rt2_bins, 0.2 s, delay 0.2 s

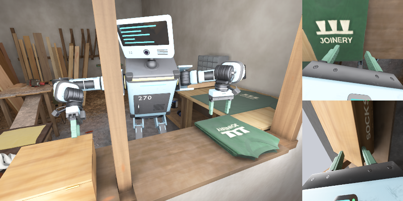R 522 -392 123, 70 14 -70, -69 -15 -71, 55. L 446 310 148, 0 1 -100, -1 -100 -1, 78. Base. Camera 1113 -136 477, -93 12 -34, 14 99 -3

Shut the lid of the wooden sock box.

0 128 128 126 128 128 128 129 128 128 128 128 128 128 73 128 128 128
